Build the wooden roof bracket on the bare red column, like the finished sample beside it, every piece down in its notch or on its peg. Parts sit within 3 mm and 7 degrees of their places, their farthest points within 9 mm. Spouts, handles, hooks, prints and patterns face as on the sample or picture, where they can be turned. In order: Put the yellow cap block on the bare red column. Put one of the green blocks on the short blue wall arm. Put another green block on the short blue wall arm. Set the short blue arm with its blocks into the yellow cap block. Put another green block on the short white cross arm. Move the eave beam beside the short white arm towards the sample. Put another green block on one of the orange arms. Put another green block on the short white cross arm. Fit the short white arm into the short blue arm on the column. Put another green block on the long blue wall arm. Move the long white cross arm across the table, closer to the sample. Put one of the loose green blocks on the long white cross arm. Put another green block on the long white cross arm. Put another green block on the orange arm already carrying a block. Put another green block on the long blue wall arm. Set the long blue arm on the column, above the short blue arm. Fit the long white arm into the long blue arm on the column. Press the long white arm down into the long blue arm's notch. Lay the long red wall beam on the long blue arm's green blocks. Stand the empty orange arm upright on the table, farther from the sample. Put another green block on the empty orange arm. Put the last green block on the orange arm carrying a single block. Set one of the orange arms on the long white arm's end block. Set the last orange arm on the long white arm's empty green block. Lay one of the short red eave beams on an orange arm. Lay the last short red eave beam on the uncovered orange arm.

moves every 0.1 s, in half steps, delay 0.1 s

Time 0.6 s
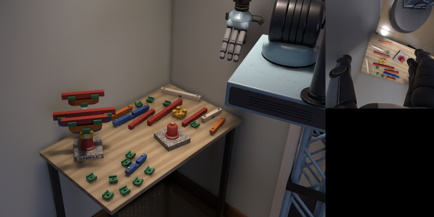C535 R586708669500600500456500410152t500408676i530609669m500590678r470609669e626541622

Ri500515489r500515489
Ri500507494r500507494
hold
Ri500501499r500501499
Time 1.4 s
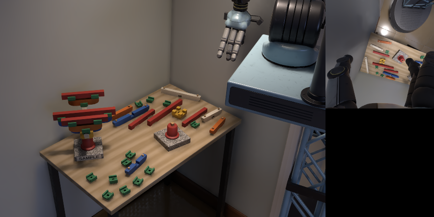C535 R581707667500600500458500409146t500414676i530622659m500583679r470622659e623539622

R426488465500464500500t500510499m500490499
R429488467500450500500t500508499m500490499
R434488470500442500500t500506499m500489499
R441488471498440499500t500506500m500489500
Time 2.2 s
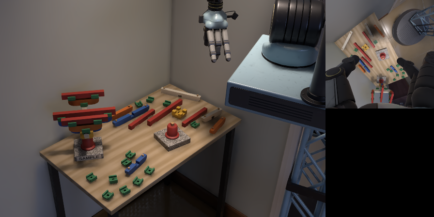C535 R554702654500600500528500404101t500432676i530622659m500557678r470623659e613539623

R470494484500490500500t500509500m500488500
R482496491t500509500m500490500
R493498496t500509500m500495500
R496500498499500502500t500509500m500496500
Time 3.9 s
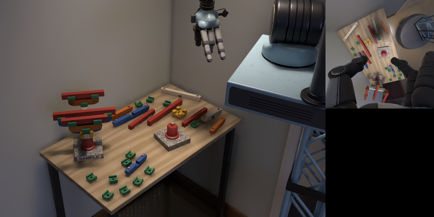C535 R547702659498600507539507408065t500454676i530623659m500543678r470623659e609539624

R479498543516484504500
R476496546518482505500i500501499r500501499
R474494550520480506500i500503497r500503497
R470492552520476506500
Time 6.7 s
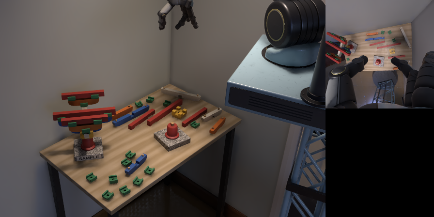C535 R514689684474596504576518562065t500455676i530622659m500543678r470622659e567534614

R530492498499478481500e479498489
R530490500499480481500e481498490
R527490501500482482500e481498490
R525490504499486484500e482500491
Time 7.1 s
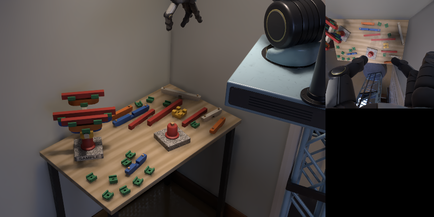C535 R520687684487599501566508574065t500455676i530622659m500543678r470622659e564533612

R523492503499488486500e486500493
R519492503500490487500e488500493
R518492505501492489500e489500494
R512494502500492491500
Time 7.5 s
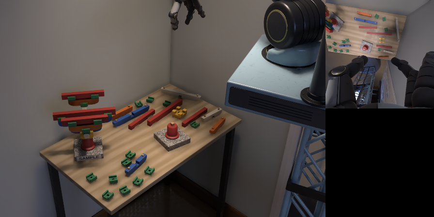C535 R525686684497600500560502580065t500455676i530622659m500543678r470622659e561533611

R508496502
R504498500499498497500
hold
hold
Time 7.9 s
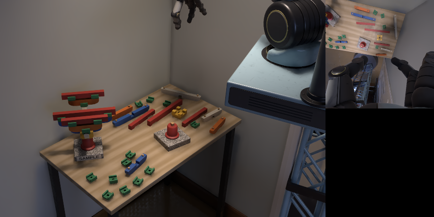C535 R527685685500600500558500582065t500455676i530622659m500543678r470622659e561533610

hold
hold
R500504500
R500510500e500510500
R500516500e501518498
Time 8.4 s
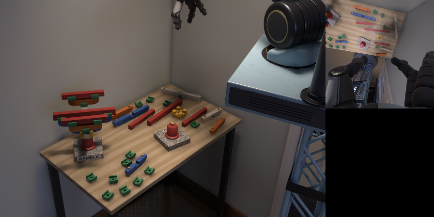C535 R527686685500600500558500581065t500455676i530622659m500543678r470622659e560534611

R500522500e501524498
R500528500e500528500
R500536500e500536500
R500542500e500542500
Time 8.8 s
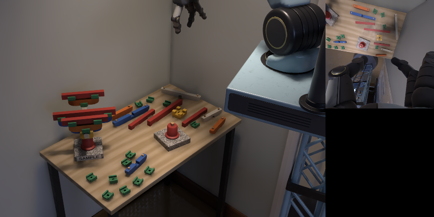C535 R527692685500600500558500581065t500455676i530622659m500543678r470622659e560541611

R500548500e499546502
R501552498e498548504
R501550498e499546502
R500546500e500544500
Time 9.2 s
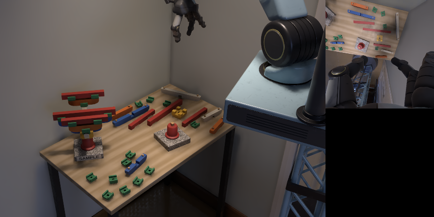C535 R527703685500600500558500581065t500455676i530622659m500543678r470622659e560551611

R500544500e500544500
R500544500e500544500
R500542500e500542500
R500542500e500542500
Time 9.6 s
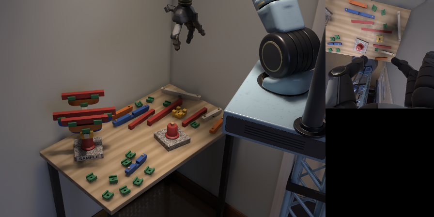C535 R527713685500600500558500581065t500455676i530622659m500543678r470622659e560560611

R500540500e501540498
R500542500e500542500
R500540500e501540498
R501542498e500542500
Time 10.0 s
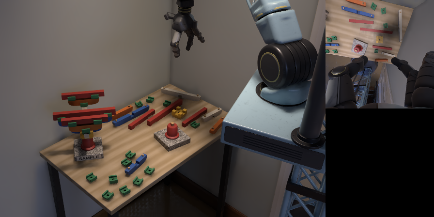C535 R527722685500600500558500581065t500455676i530622659m500543678r470622659e560569611

R500540500e500542500
R500540500e500542500
R500540500e501540498
R501544498e500542500
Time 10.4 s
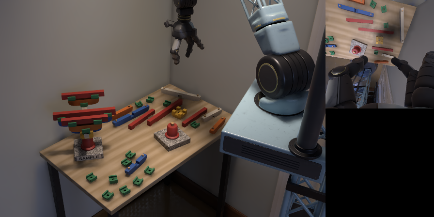C535 R527731685500600500558500581065t500455676i530622659m500543678r470622659e560578611

R500542500e500542500
R500542500e500542500
R500540500e501540498
R501542498e500542500
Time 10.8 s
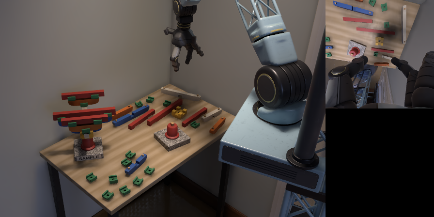C535 R527740685500600500558500581065t500455676i530622659m500543678r470622659e560587611

R500542500e500542500
R500540500e500542500
R500542500e500542500
R500540500e500542500
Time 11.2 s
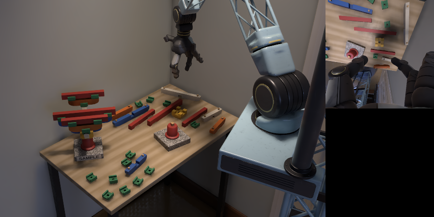C535 R527749685500600500558500581065t500455676i530622659m500543678r470622659e560596611

R500542500e500542500
R500542500e500542500
R501540498e500542500
R500540500e501540498
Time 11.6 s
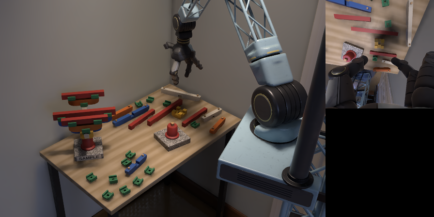C535 R527758685500600500558500581065t500455676i530622659m500543678r470622659e560605611

R500542500e500542500
R500542500e500542500
R500542500e500542500
R500540500e500542500
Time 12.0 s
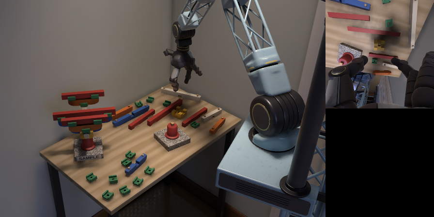C535 R527767685500600500558500581065t500455676i530622659m500543678r470622659e560614611

R500542500e500542500
R500542500e500542500
R501542498e500542500
R500540500e501540498
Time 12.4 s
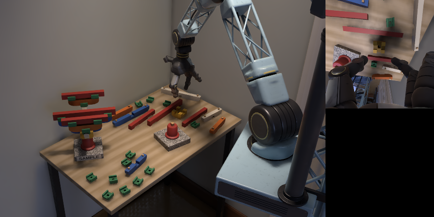C535 R527776685500600500558500581065t500455676i530622659m500543678r470622659e560623611

R500536500e502538496
R500530500e503536495
R500524500e502528496
R500518500e501520498
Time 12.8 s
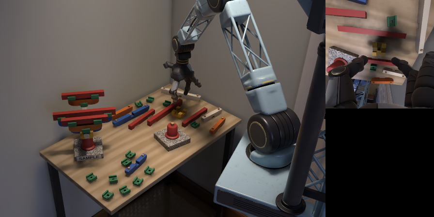C535 R527782685500600500558500581065t500455676i530622659m500543678r470622659e561631610

R500510500e500510500
Re500504500
hold
R500502500
hold
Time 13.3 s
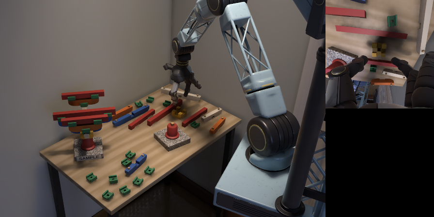C535 R527784685500600500558500581065t500455676i530622659m500543678r470622659e561632610

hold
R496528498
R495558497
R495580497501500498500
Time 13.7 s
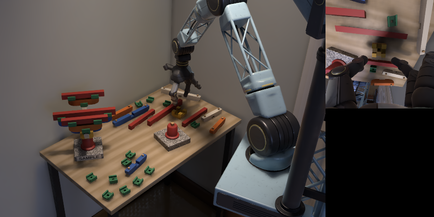C535 R527787684500600500558500581065t500455676i530622659m500543678r470622659e559635613

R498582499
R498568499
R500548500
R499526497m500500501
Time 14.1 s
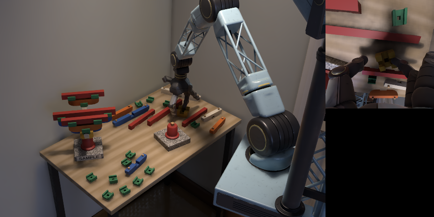C535 R527802685501600501558499581064t500455676i530622659m500542677r470622659e554642618

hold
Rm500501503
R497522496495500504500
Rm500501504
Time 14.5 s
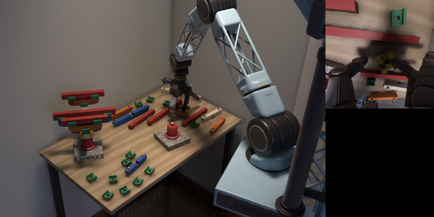C535 R527802685502600503558496581065t500455676i530622659m500542676r470622659e553642617

R498520495
R498512495m500502505
R497502496
R499490497
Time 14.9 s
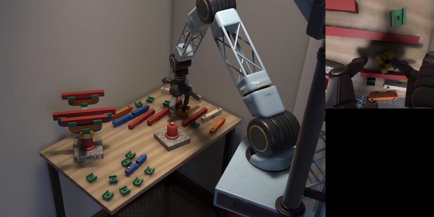C535 R526802685502600503558496581065t500455676i530622659m500543678r470622659e553642616

R499478497
R502472501497496505500
R505472503500490504500m500499499e534482500
R509484505503480506500m500499498
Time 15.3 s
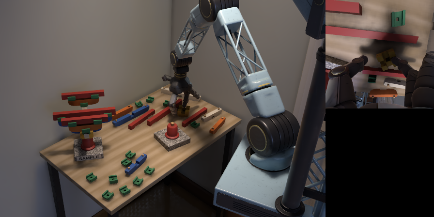C535 R526797685500600502557499582067t500455676i530622659m500544681r470622659e558639616

R514494507507472508500m500499498
R516498508508468511500
R516498508508468511500
R518500509511466510500
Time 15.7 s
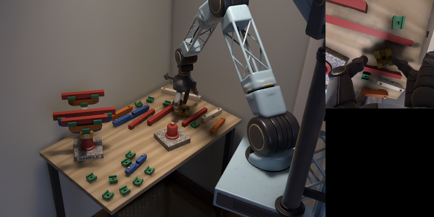C535 R529796686493600506539497592065t500455676i530622659m500543679r470622659e568636618

R516500508511468510500
R513502505507474508500
R509500505503480506500
R504502502
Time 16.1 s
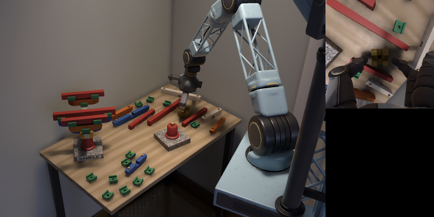C535 R532796688486598510518493598065t500455676i530622659m500543678r470622659e578636620

R504500502501498503500
hold
R501500498500500500500
hold
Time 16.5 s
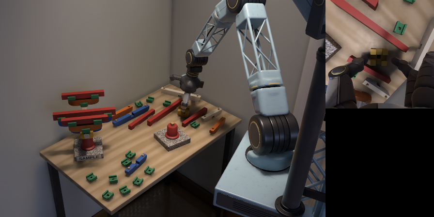C535 R532796688484598510515492599065t500455676i530622659m500543678r470622659e580636621

hold
hold
R498512499500502500500
R498524499
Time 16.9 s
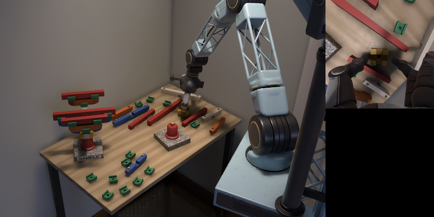C535 R532796688484598510516493598065t500455676i530622659m500543678r470622659e579636621

R498534499500502500500
R500534500
R500530500
R500520500
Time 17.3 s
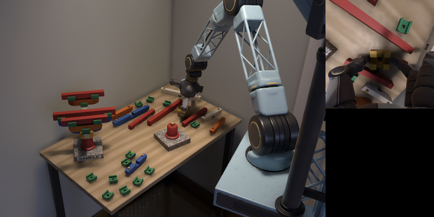C535 R532804688484598510517493598065t500455676i530622659m500543678r470622659e578641625

R500508500
hold
hold
R502502501t500503500i500503497m500496499r500503498
R502504501t500507500m500493499
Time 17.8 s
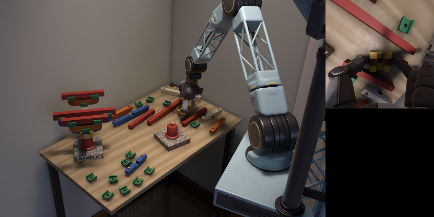C535 R532805688484598510517493598064t500455676i530622659m500543678r470623659e577641625

Rt500510500m500490500
Rt500502500i500503497m500497500r500501499
Rt500508498i500501499m500487497r500497503
R499498497t500516496i500497502m500475493r500493506
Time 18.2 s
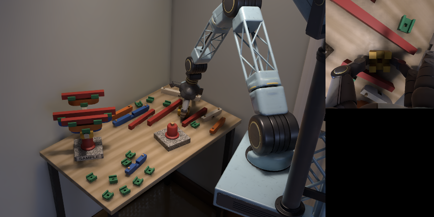C535 R532805688484598510517493598053t500460676i530621660m500536678r470624657e577642625

R499486497t500522494i500494505m500467489
R497470492i500493505r500492506
R497452471500492500500t500524494i500495504m500467489r500492506
R491440448500480500500i500496503r500492506
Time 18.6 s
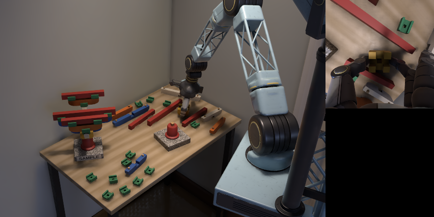C535 R532800686484598510515493599050t500461675i530610669m500534677r470615665e578637622

R487436425500468500500i500499501r500492505
R486436411500460500500t500523494i500499500r500492505
R485438404498458499500r500492505
R485440404498456499500i500499501r500492505e537452447
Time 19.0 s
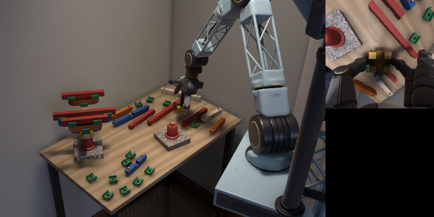C535 R529786668482598506488492599049t500462675i530607670m500535677r470605671e584625609

R482444405498454499500i500495503
R484448406497454501500
R484458415497456501500i500497501
R487470430497462501500i500498501
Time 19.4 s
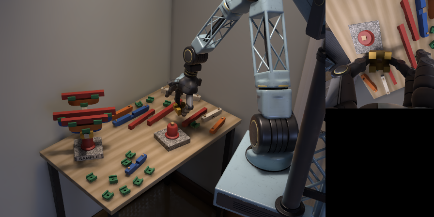C535 R526775648481598500456491590049t500462675i530603673m500535677r470600675e590616598

R491492452497474501500i500497501
R496508473498486499500i500495502
R497514489
R497510496497500501500i500495502
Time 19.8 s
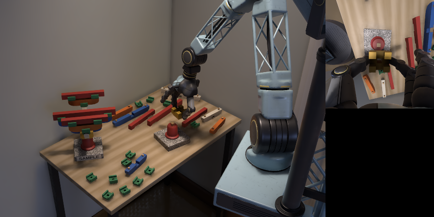C535 R525775641482598498445492583049t500462675i530598675m500535677r470600675e591615597

hold
hold
hold
hold
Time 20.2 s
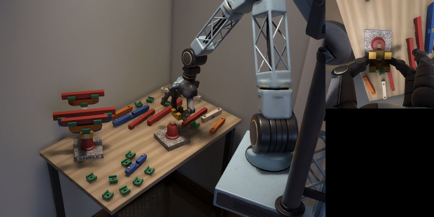C535 R525776641481598497445493583049t500462675i530596676m500535677r470600675e591616598

hold
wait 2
R487504491
R474508482
R468512479
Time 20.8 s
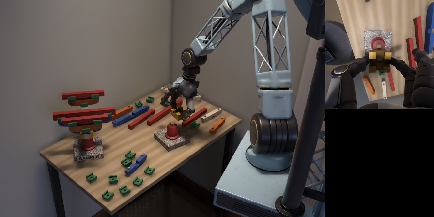C535 R523776640481598496445493583049t500462675i530596676m500535677r470600675e589616598

R475510482
R481510488
R487510491
R493508496
